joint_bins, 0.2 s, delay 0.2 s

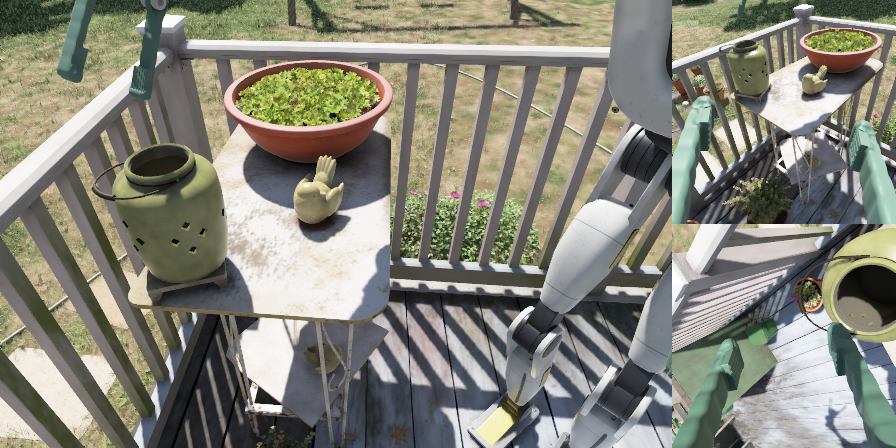R joints 88 59 -55 79 -74 -12 -6, 686 -504 1167, 54 16 -83, -79 -25 -56, 80. L joints 66 50 -56 97 -45 37 -147, 516 122 1155, -2 -97 -24, -97 8 -24, 124. Torso joints 555. Camera 819 101 1386, -48 -59 -64, -77 64 -2

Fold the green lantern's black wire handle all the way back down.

done
